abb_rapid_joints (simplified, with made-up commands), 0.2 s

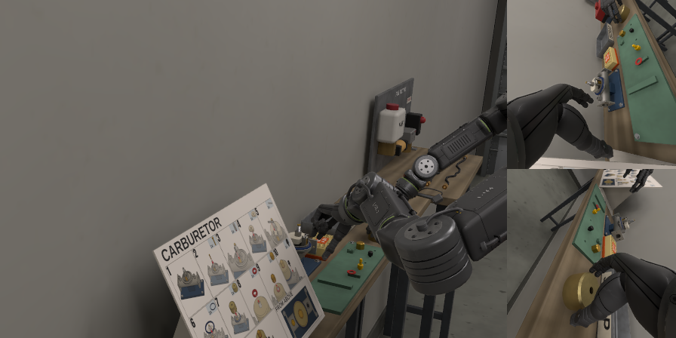R joints 78 73 -117 101 108 -13 -71, 474 -318 23, 35 -12 -93, 35 94 1, 72, tips 13 -3 104, 20 82 105, 5 82 105, -9 34 55, -18 33 50. L joints 47 55 -67 124 30 -50 10, 496 129 128, 44 13 -89, -52 84 -14, 74, tips 12 4 104, 20 -83 105, 5 -83 105, -8 -34 56, -18 -33 50. Torso joints 857. Base. Camera 95 1419 661, 39 -88 -27, -91 -42 5
T_ROB_R: MoveAbsJ [77.7,72.7,-116.9,101.3,107.6,-12.7,-71.1], v10, fine, tool0;
T_ROB_R: g_MoveTo 72.5;
T_ROB_R: Set_thumb [12.6,-3.1,104.3];
T_ROB_R: Set_index [19.6,81.6,105.3];
T_ROB_R: Set_middle [5.2,82.3,104.9];
T_ROB_R: Set_ring [-8.7,33.7,55.2];
T_ROB_R: Set_little [-17.6,32.9,50.0];
T_ROB_L: MoveAbsJ [46.8,54.8,-66.8,124.1,29.8,-50.4,10.2], v10, fine, tool0;
T_ROB_L: g_MoveTo 74.4;
T_ROB_L: Set_thumb [12.2,4.1,104.3];
T_ROB_L: Set_index [19.7,-82.6,105.5];
T_ROB_L: Set_middle [5.2,-83.2,105.1];
T_ROB_L: Set_ring [-8.1,-33.6,55.6];
T_ROB_L: Set_little [-18.1,-32.8,49.6];
Set_torso [856.7];
Set_base [0.0,0.0,0.0];

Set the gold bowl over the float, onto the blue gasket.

T_ROB_R: MoveAbsJ [76.1,72.2,-116.1,100.5,108.9,-12.1,-72.7], v40, fine, tool0;
T_ROB_R: g_MoveTo 72.2;
T_ROB_R: Set_thumb [12.6,-3.0,104.7];
T_ROB_R: Set_index [19.7,81.2,105.2];
T_ROB_R: Set_middle [5.3,82.2,105.0];
T_ROB_R: Set_ring [-8.8,33.7,55.1];
T_ROB_R: Set_little [-17.6,33.0,49.9];
T_ROB_L: g_MoveTo 73.9;
T_ROB_L: Set_thumb [12.2,4.1,104.4];
T_ROB_L: Set_index [19.6,-81.8,105.5];
T_ROB_L: Set_middle [5.2,-83.4,105.1];
T_ROB_L: Set_ring [-8.4,-33.8,55.2];
T_ROB_L: Set_little [-17.9,-32.7,49.0];
Set_base [-0.1,0.0,0.0];
